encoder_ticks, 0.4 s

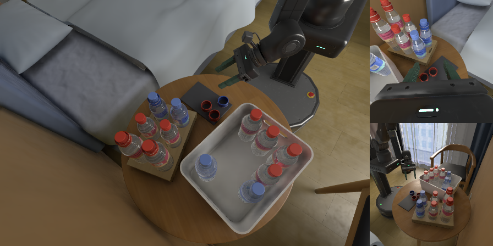R joints 17 50 122 -140 48 -6, 512 -192 893, 50 -64 -58, -79 -61 0, 62. Torso joints 483. Camera 899 -9 1450, -28 -32 -90, -54 83 -12
2236,2612,3436,451,2594,1976,62,483

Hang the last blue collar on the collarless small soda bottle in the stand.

2181,2761,3478,429,2743,2121,62,483
